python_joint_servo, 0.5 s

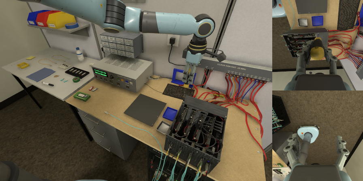R joints 28 0 81 0 -113 0, 507 -241 1056, -6 0 -100, 0 -100 0, 104. L joints 9 58 64 57 -85 152, 362 675 1047, 1 0 -100, 11 99 0, 32. Torso joints 692. Camera 423 132 1419, -42 63 -65, 86 51 -6
right.servo_j([0.497, -0.001, 1.416, -0.002, -1.967, 0.001])
right.gripper.move(0.104)
left.servo_j([0.156, 1.015, 1.119, 1.001, -1.476, 2.649])
left.gripper.move(0.032)
torso.move(0.692)

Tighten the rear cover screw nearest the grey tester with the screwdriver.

right.servo_j([0.497, -0.002, 1.416, -0.003, -1.967, 0.001])
left.servo_j([0.161, 1.010, 1.112, 0.994, -1.474, 2.644])
left.gripper.move(0.000)
